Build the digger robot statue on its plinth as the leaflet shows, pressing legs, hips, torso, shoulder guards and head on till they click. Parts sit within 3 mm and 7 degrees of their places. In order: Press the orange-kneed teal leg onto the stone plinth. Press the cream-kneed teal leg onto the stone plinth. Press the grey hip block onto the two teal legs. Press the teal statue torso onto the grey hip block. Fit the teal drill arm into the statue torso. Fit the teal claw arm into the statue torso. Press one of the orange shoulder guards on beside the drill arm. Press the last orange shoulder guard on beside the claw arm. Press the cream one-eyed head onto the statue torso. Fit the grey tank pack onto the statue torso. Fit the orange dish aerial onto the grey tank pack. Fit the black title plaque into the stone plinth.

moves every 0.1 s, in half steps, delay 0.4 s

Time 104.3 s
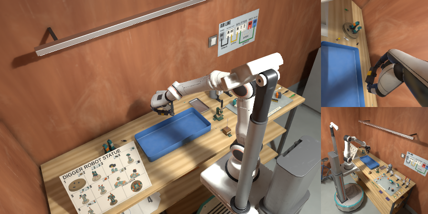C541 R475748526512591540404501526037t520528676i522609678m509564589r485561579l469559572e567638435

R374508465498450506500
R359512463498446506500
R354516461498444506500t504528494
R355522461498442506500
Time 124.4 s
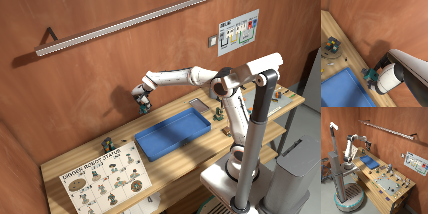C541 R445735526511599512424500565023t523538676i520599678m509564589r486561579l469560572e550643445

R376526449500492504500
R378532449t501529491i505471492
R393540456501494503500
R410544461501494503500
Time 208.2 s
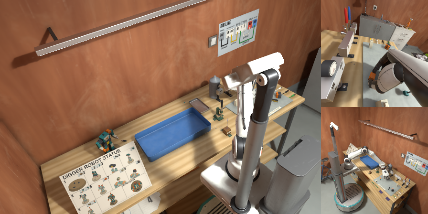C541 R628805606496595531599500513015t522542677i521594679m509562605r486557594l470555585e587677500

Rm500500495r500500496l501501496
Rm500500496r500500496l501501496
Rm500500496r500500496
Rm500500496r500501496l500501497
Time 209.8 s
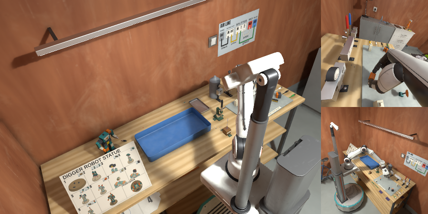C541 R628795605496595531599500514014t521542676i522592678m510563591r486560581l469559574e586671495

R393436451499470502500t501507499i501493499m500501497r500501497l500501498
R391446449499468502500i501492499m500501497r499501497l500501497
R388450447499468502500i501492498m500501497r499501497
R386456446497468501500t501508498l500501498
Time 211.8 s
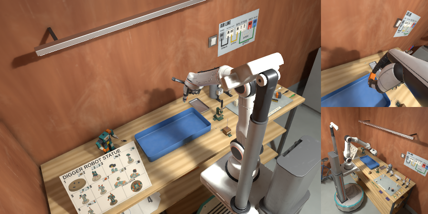C541 R512746553472595511533499594013t522543676i522590678m509564590r486561579l468560572e571638436

R378494445498464504500t500506499
R378496445498466504500
R377496447498466504500
R377496447498466504500
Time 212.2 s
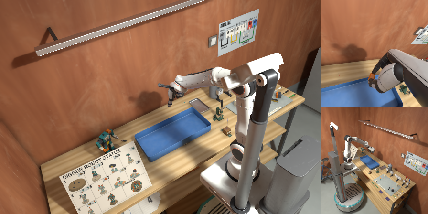C541 R485744541470595503509500600011t522545676i522589677m509564590r486561579l468560572e567638437

R378498445498466504500
R378500445498466504500
R378502445498466504500
R380504446498466504500
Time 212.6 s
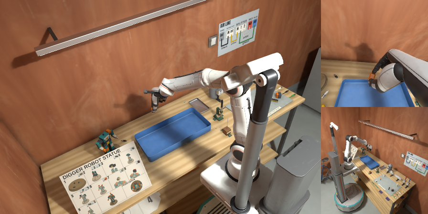C541 R459743530470595495484501599010t522545676i522589677m509564589r486561579l468560572e560640441

R378504445500466504500
R379506448500466504500
R380510446498466504500
R378514445498466504500
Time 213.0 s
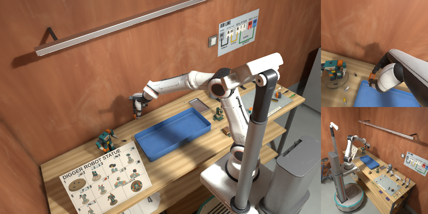C541 R432744518473595487460502591010t522545676i522589677m509564589r486561579l468560572e547644445

R383516447500468504500
R392520451499470506500
R405524457499474506500
R427530466498480506500
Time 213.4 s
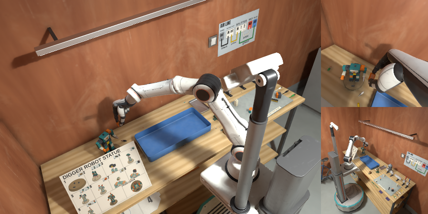C541 R405746506478595480438502578010t522545676i522589677m509564589r486561579l468560572e531653450

R449532476498486506500
R474528489
R491520496
R501508498
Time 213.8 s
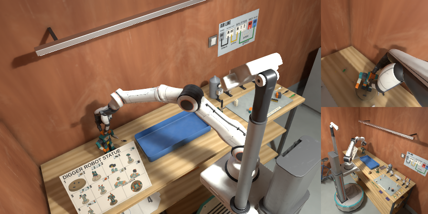C541 R382751495483595475422502562010t522545676i522589677m509564589r486561579l468560572e515668454

R503502499t501504499i500497500m500500501
Rt501502499i500499500m500499503r500499502l501499502
Ri500498500m500499505r500499504l501498503
Rt500502500m500499505r500499504l501498504
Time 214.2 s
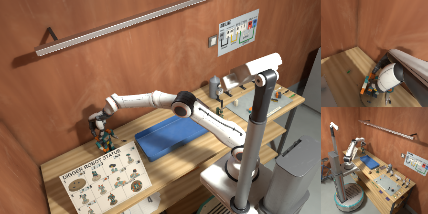C541 R374757492484595473418502557010t522545676i522589677m509564589r486561579l468560572e509676455

Ri500496499m500500504r500499503
R504498502
R506498502m500500502r500500501l501500501
Rt500503499r500500501
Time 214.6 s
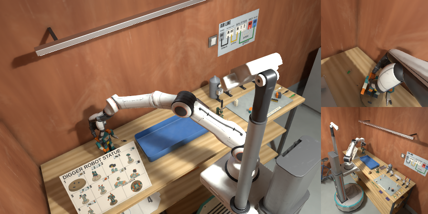C541 R374757492483595473418501557010t522545676i522591678m509563592r486560582l469558574e509676455

R504496500
hold
hold
hold
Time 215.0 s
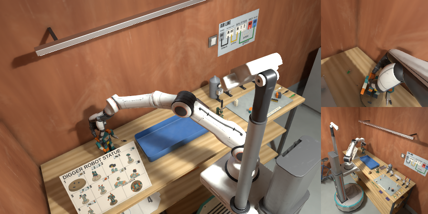C541 R374757492483595473418501557010t522544676i522590678m509562596r486559585l469557577e509676455

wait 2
R504496502499500497500
R501496503498500495500
R499498502495498491500
R498500504492498488500
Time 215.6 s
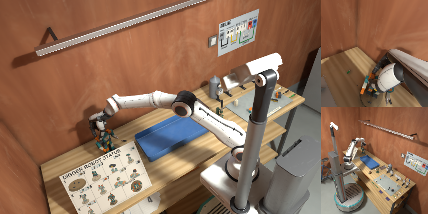C541 R375757492483595473418501557010t522545676i522590678m509562596r486559586l470557577e509675455

R499498506491500485500
R500498504491500485500
R499498502492498488500t500504499i501496499
R502498501493498491500t500505499i501495499m500501499r500500499l500500499
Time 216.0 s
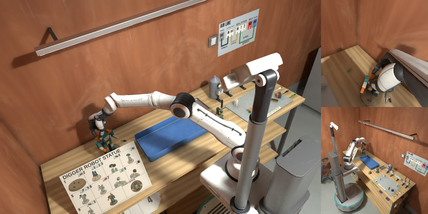C541 R374757492488595471418507556010t522545676i522590678m509562596r486559586l470557577e507679456

Rt500506499i501494499m500501497r500501497l500501498
Rm500501496l500501497
R503496497500500500500m500501496r500501497l501501497
Rt500503499i500497499m500500499l501500499
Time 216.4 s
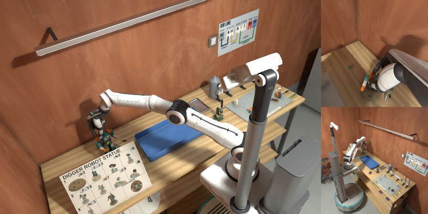C541 R374757493497594465419519556010t522545676i522590678m509562596r486559586l469557577e502691459

Ri500498499m500499502r500500501l501499501
R504498500m499499504r500499503l501499503
hold
hold
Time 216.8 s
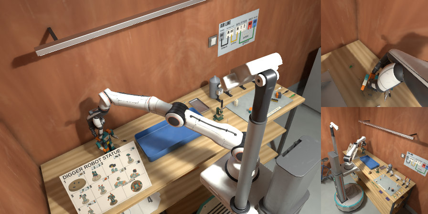C541 R374757493499593464419520555010t522545676i522589678m510564591r486560582l469558574e500696460

R503500499498500499500
hold
R502502501
R503500499500500500500
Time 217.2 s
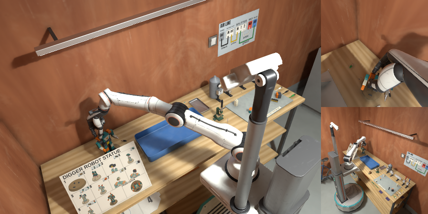C541 R374757493499593464419520555010t522545676i522590678m509562595r486559585l470557577e500696460

R504504500
R505506498t500502500m500500502r499500501l500500501
R504506500
R503506499
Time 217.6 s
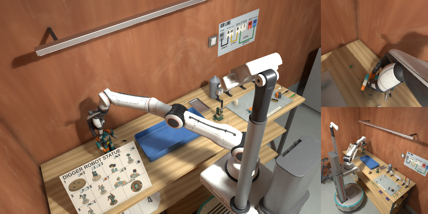C541 R374758494499593463419521555010t522545676i522590678m509562595r486559585l470557577e499699461

R504506500
hold
hold
hold
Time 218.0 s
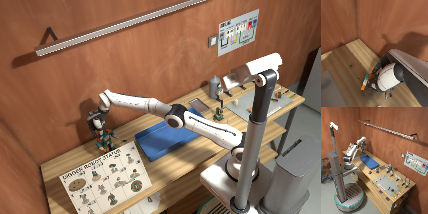C541 R374760493500593463419522555010t522545677i522590678m509562596r485559586l469557578e499699461

Rt500504498i500495499
R503498499t501506498i501494499m500501498r500500498l501500498
R503500499i501493499m500501496r500501496l500501497
R503504499m500500496
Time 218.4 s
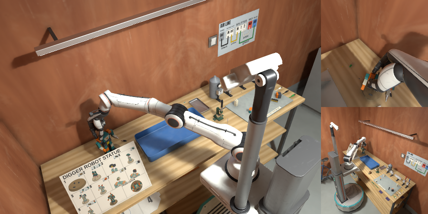C541 R374761494500593463419522555010t522545677i522590678m509562596r485559586l469557578e499699461

R504506500m500501496r500501497l500501497
R505508498t500507498r500501497
R505510498t500509498i500492498m500501498
R503512497t500510497i501490497
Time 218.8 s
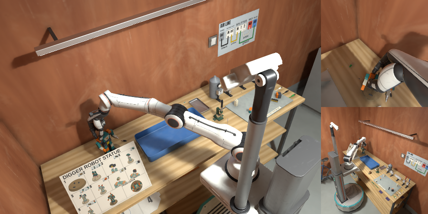C541 R374761494500593463419521555009t522545676i522589678m509563593r486560583l469558575e499699461

R503516499t500512497i501488497m500500499r500501499l501501499
R504518500t500514496i502487496
R505520498t500515496i502487496
hold
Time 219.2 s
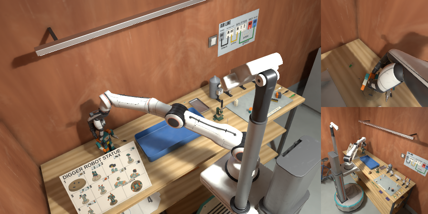C541 R374761494499593463419521555010t523545676i522589678m509564590r486560580l469559573e499698461

hold
R503512497
R503506497
R505498498t499513497i501489497
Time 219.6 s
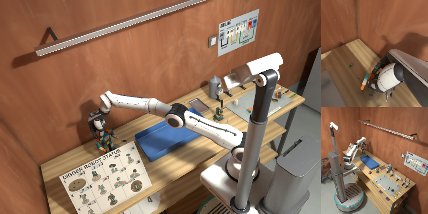C541 R374762494499593463419521555010t523545676i522588678m509564589r486561579l469560572e499698461

R505494498
R503494499i502489497
Rt500511497
Rt500510497i502490497
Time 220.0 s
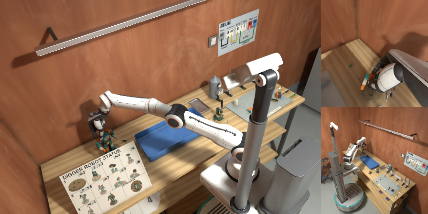C541 R374762494499593463419521555009t523545676i522588678m509564589r486561579l469560572e499699461

Rt500506498i501494498
Rt499504499i500496499m500500501r499500500l500499501
R504494500m500500502r500499501
Rt500504499r500499502l501499502
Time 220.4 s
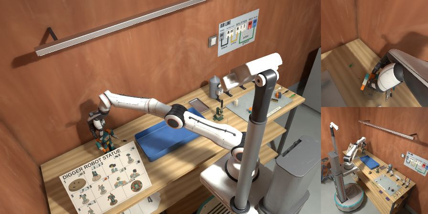C541 R374761494500593463419522555009t522546676i522589678m509564589r486561579l469560572e499699461

R504494500i501494499m500499502
hold
Rr500500501
hold
hold
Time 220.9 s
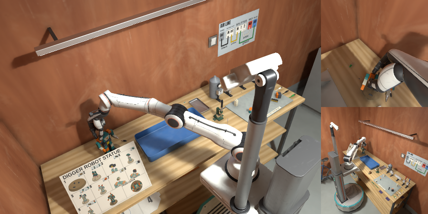C541 R374761494500593463419522555009t522546676i522590678m509564591r486560581l469558574e499699461

hold
R505498498
R506500496l501500501
Rt500503499i500494498
hold
Rm500500501
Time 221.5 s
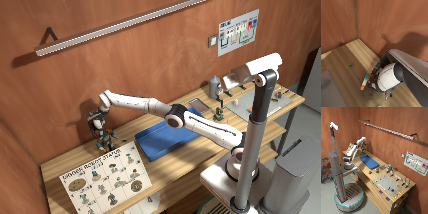C541 R374760494500593463419521555007t522547676i522589678m509563592r486560582l469558574e499699461

Ri501494499m500500502r500500501
R505496498m500500503r500499502l500499501
R503494497m500500503l500499502
R503492499t500502500r500499502
Rm500500502
Rt500501500l501500501
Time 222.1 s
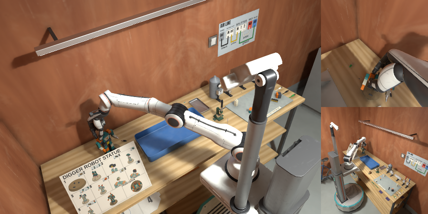C541 R374761493499593463419521555007t522548675i522589678m509562593r486560583l470558575e499698461

Ri500496499
Rt500501500
hold
Rt500501500
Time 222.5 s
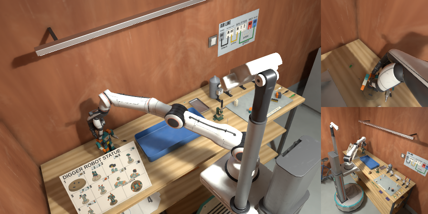C541 R374760493499593463419521555003t522550675i522585678m510562596r486559585l469557577e499699461

Rt500501500i501496499
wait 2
Rt499499500i500497499m499500501r500500501
R503496499t499494501i499503500m499500503r500500503l500499502
Rt499487502i499510501r500499506l500500504
Rt500486502i499512501m500500503r500499507l500500504
Rm500500503r500499504l500500502
Rt500495500m500500503r500500502l500500502
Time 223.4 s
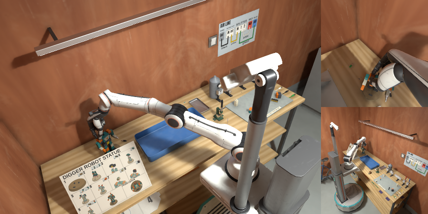C541 R374760494499593463419521555002t522551675i523585677m509562597r486559586l470557578e499699461

Rm500500503l500499502
Rm500500503
Rm500500503l501499501
hold
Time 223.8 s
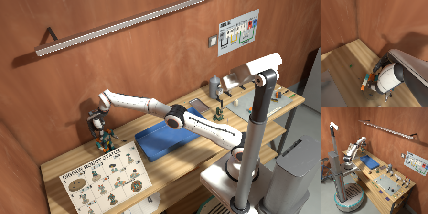C541 R374760493500593463419522555022t522536677i522597678m509562601r486557593l469557582e499700461

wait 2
R508492497
R511480494
R518468495
R529464497500502500500
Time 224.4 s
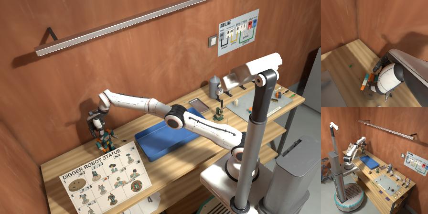C541 R374760494500593463419522555024t521535677i522598678m509562605r486558594l470555584e499700461

R543466501499504502500
R558472508499504502500
R569480512499504502500
R579484514499506502500
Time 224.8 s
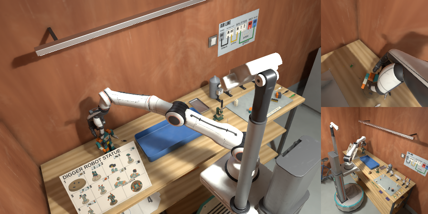C541 R376755493499593463419521555024t521535677i522598678m509562605r486558594l470555584e501694460

R595486517499508502500
R607486520498508504500
R620488524498508504500
R636490528499510502500
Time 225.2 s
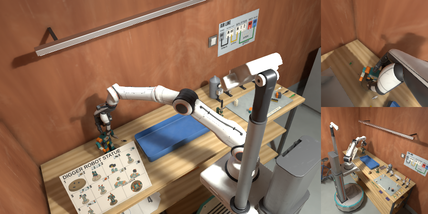C541 R388751495496593462421520558024t521535677i522598678m509562605r486558594l470555584e511675458

R646492530499512502500
R646496530497512503500
R646498530497510503500
R644500530497510501500
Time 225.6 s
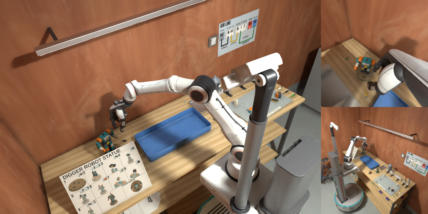C541 R412748499490592462425517563024t521535677i522598678m509562605r486558594l470555584e529656455

R647500529497510501500
R644502530499510502500
R646502530499510502500
R646504530497510503500
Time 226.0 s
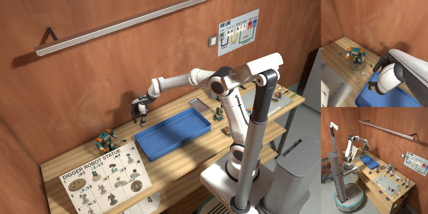C541 R443747506482591463430514570024t521535677i522598678m509562605r486558594l470555584e550644448

R643506531497508503500
R643508531499508502500
R643510531499510502500
R644512530499510502500
